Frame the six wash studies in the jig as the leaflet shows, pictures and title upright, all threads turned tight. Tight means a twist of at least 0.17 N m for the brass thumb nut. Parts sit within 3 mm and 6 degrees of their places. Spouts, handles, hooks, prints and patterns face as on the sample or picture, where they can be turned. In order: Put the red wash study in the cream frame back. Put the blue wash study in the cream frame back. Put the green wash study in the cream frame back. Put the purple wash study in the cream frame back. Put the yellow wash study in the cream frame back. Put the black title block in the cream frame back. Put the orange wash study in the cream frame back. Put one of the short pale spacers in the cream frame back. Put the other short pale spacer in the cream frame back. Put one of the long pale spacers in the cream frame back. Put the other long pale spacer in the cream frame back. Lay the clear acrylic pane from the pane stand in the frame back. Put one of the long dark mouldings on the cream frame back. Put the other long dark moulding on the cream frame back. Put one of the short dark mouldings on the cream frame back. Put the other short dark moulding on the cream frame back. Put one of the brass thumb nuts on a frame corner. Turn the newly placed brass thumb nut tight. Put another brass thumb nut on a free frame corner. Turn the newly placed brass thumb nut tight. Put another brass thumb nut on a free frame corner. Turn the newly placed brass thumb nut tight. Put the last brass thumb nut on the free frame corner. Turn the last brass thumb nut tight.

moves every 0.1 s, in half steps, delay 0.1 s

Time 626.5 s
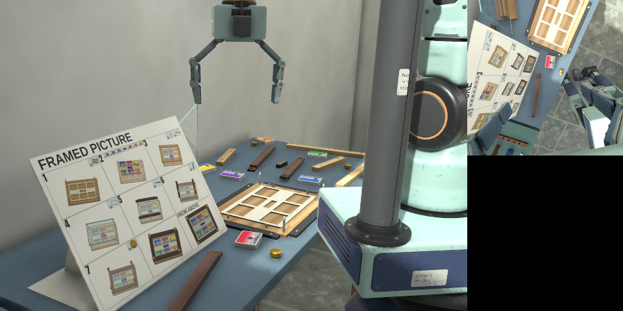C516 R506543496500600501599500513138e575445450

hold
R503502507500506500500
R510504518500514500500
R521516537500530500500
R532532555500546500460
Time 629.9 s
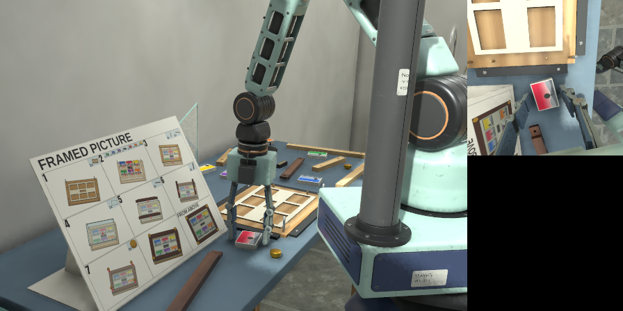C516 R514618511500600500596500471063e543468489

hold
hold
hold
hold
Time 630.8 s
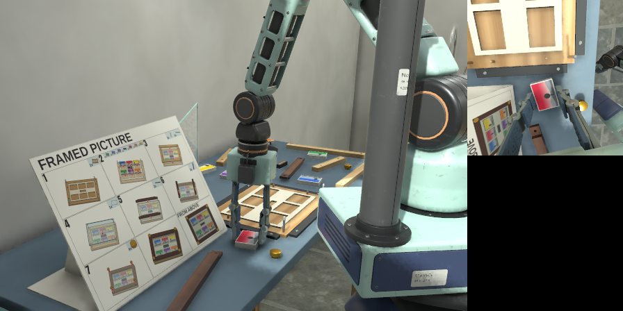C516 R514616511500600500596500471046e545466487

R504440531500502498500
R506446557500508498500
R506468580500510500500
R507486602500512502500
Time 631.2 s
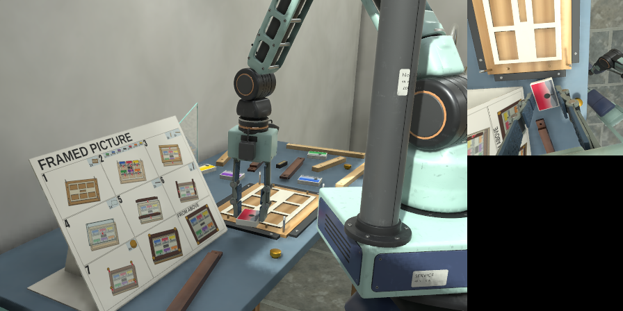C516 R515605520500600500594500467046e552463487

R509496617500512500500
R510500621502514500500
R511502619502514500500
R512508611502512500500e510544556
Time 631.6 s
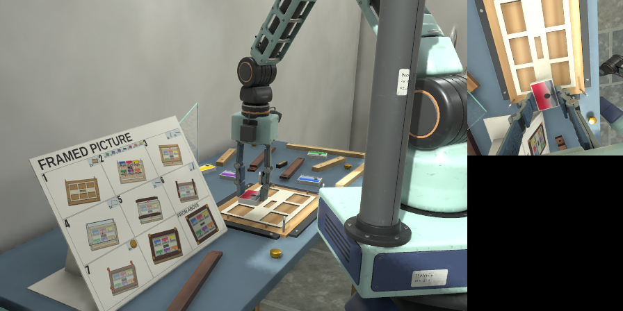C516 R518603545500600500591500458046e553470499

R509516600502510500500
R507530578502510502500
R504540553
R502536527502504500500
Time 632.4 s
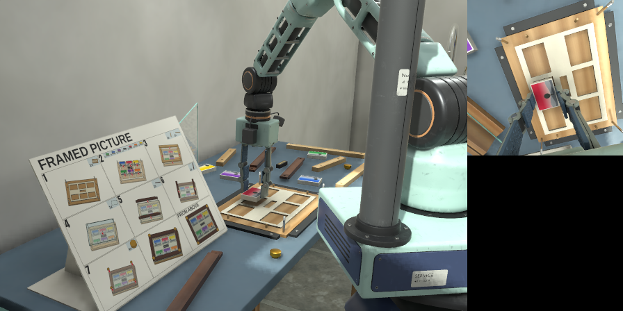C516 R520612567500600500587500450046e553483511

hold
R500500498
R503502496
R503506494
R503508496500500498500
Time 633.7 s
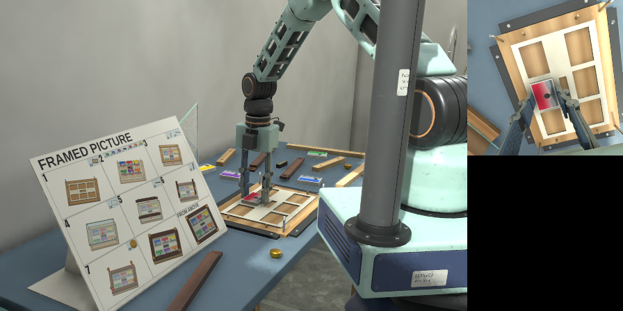C516 R520615566501600500587499450048e552485512

hold
hold
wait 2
R500486500500498500500
R503470505500496500500
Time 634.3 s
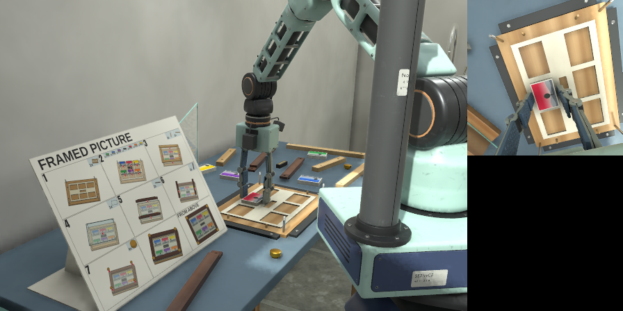C516 R520615566501600500587499451054e552484511

R514448516500482500500
R528438530500466500509
R545446553500444502500
R560468570500426502500
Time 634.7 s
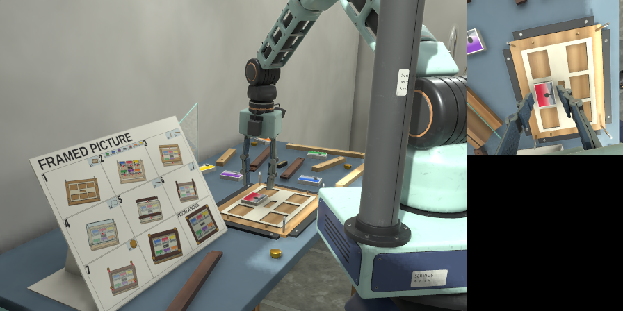C516 R524604571501600501595500468056e560480511

R574486586500414500500
R580496591500408500500
R581502593502408502500
R583502593502408502500
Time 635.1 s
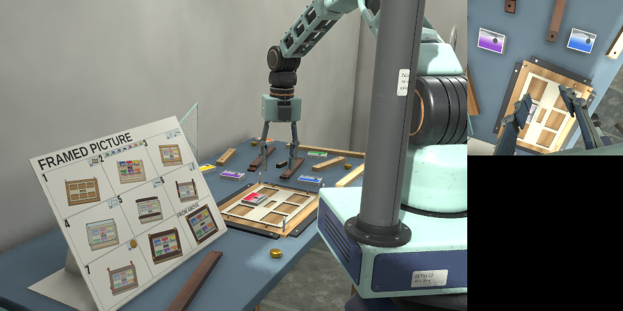C516 R541601589500600500595500532063e574489521

R578504588502410500500
R571512583504412501500
R559526567504428501500
R543536549502446500500
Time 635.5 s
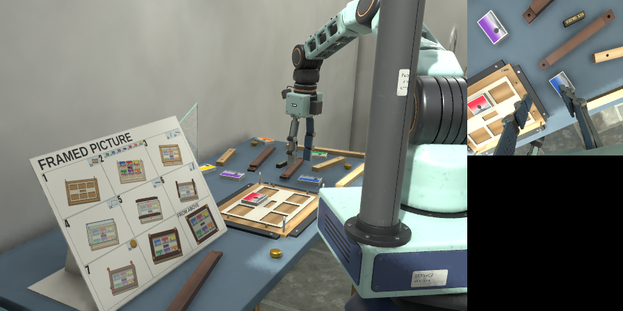C516 R557603607500600500555500583063e583506529

R522534528502468500500
R508524513502486500500
R501510504
R500504500
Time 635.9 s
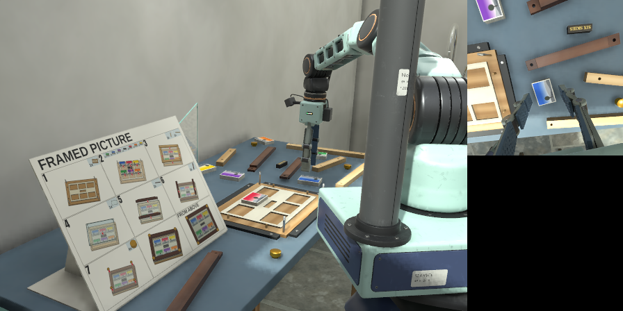C516 R562609613500600499537501593063e583514532

hold
hold
R497508493500500498500
R496516489500498498500
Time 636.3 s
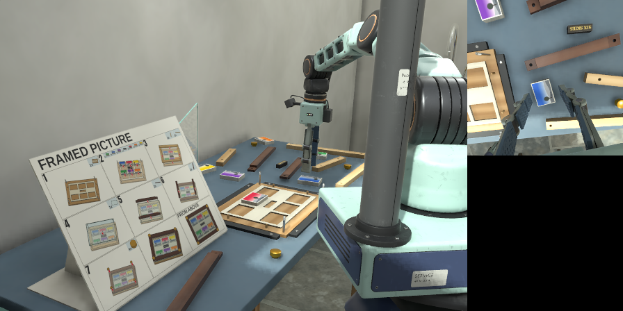C516 R562609612500600500537500593063e583513531

R497530491
R500538498
R500534500
R500522500
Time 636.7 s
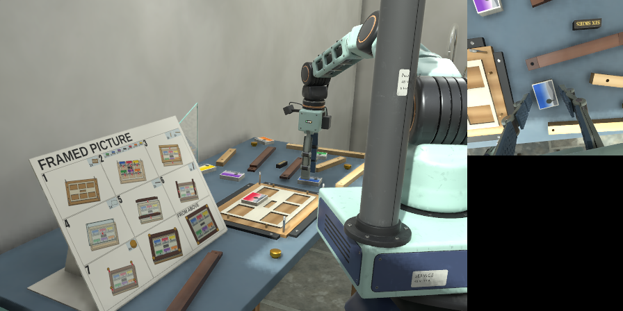C516 R562616611501600500536500593063e583516532

hold
R500504500
hold
R500500500500500500472
hold
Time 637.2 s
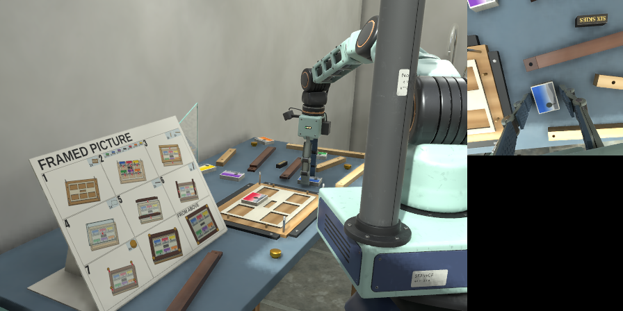C516 R562618611501600500536500593063e583516532

hold
hold
hold
hold
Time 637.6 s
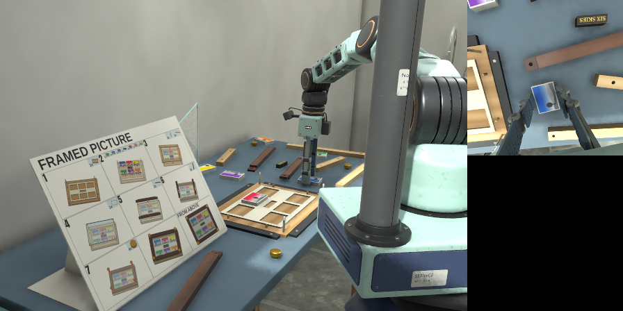C516 R562618611501600500536500593046e583516532

hold
hold
R498486500
R496468497500502500500
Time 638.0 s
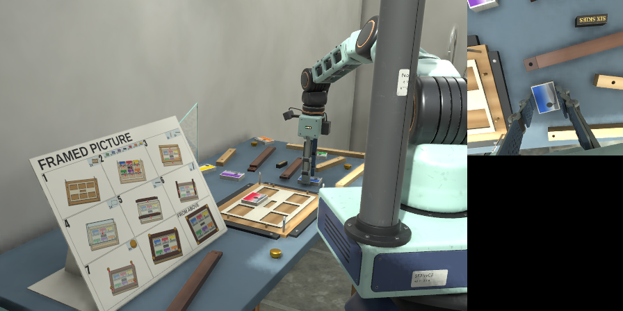C516 R561617611501600500536500593045e583516532

R488444486500514500500
R474432468500526500500
R456446445500544500500
R438470424498562500500e480422469
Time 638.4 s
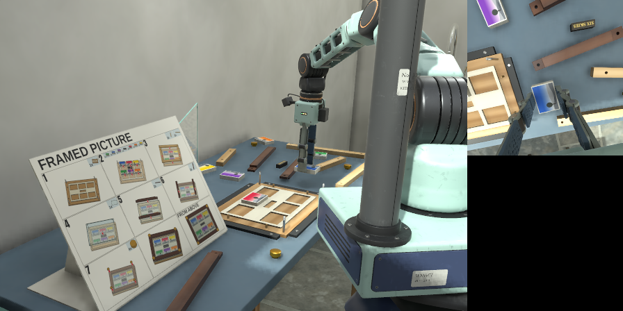C516 R556605604500600501554499584045e582501527

R426488410496572499500e467426463
R420496401498576500500
R418500399498578500500
R418500397498580500500
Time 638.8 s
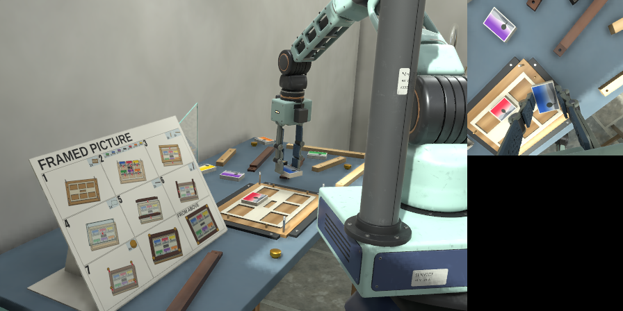C516 R539604584501600501590499543045e572485518

R418500399498580500500
R418502399498580500500
R421506403498578500500
R430514411498572500500
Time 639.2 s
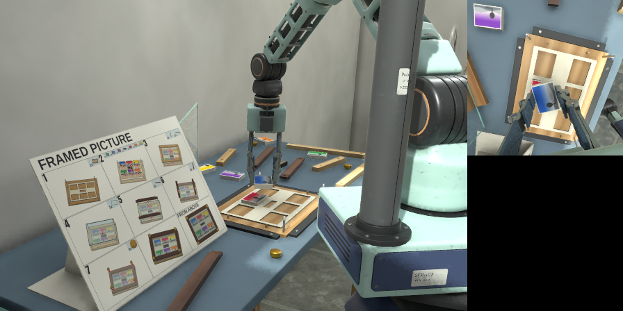C516 R521604563501600502599499485045e557476507

R444530429498560500500
R461542450498544500500
R480538473498524500500
R491526491500510500500
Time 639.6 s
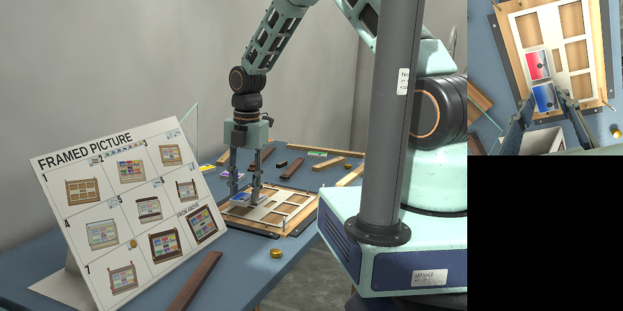C516 R512612551501600501588499453045e547477503

R498512498
hold
hold
hold
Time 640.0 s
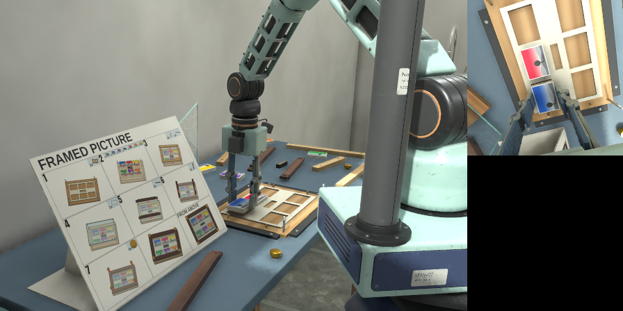C516 R512613551501600501587499451045e546478503

hold
R498502502
R497506504500498500500
R498508502
R500510500
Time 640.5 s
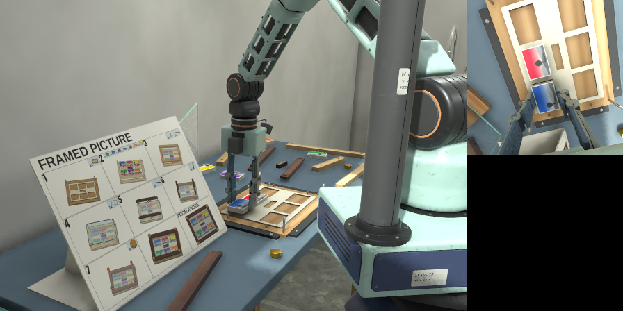C516 R511614551501600501588499452045e546479504

R500510500502500500500
R500508500
R500504500
hold
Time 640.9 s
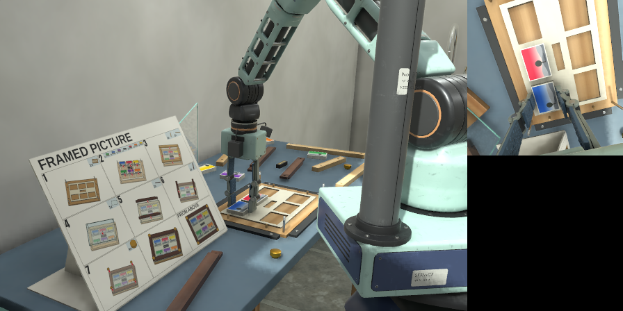C516 R511616551501600502588500452045e545480504

hold
R500502500498500500510
R500502500498500500508
R500502500500500500500
hold
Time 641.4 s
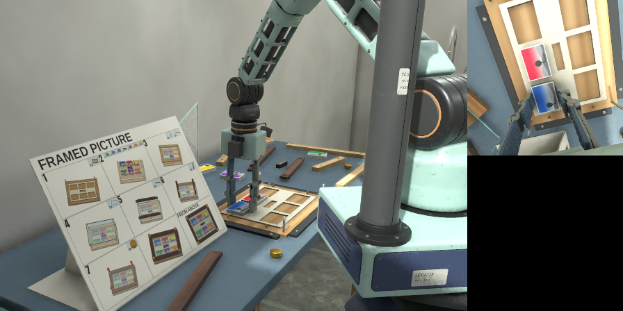C516 R511616551501600501588500452054e545480504

hold
hold
R500486500
R502470502500504500500
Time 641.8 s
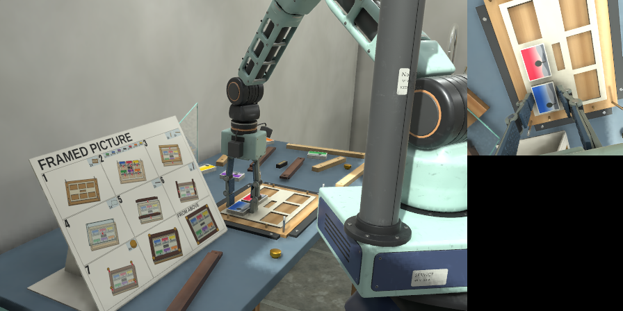C516 R511615551501600501588500452054e545479504

R507446507500516500500
R516436515500532500509
R524444526500554500500
R533464535498574500500
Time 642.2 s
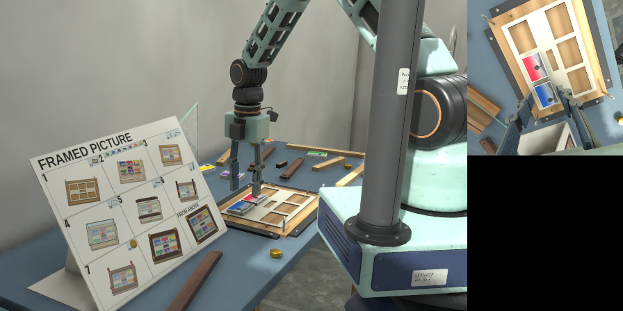C516 R515603554501600502573500432060e548473499

R541486540498584502500e509502507
R546498543498588502500
R546506543498588500500
R541512540500586500500
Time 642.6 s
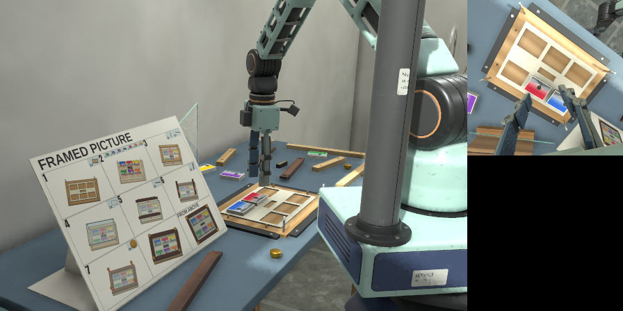C516 R524601564500600500516500401063e549475501

R532526531500570500500
R523536524500550500500
R514536514500530498500
R505524505500512498500
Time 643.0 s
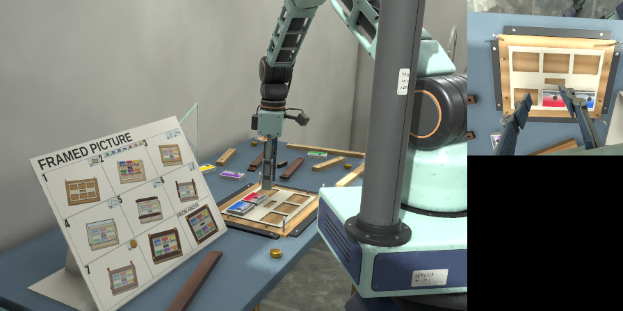C516 R530608569500600499476500403063e547480505

R500510500
R500502500502500500500
R500500500
hold
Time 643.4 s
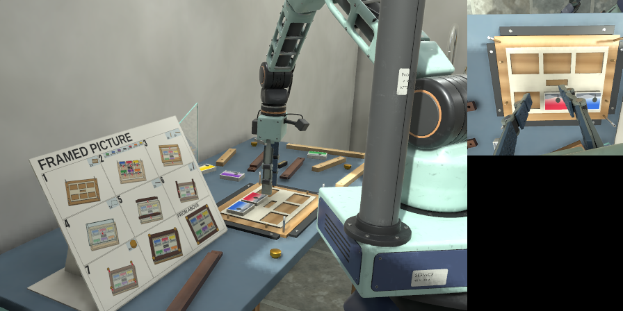C516 R530609569500600500475500403063e546481506

hold
B504498500
B510494500
B518489500
B525484500
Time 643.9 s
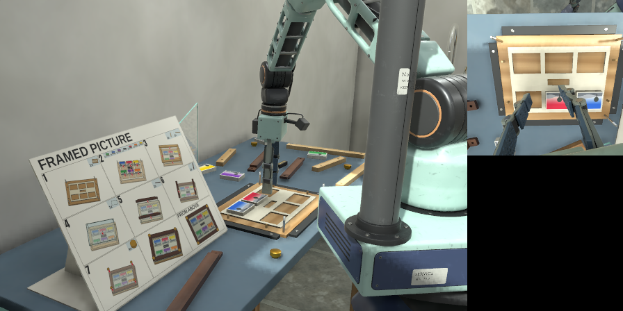C516 R531609572500600501475501403063e548481510

B532480500
B538476500
B544472501
B549470501
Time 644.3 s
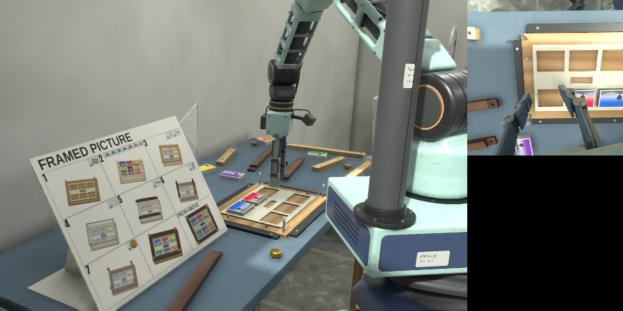C516 R538609588500600501475501403063e556481527

B553468500
B556465500
B558464500
B558464501
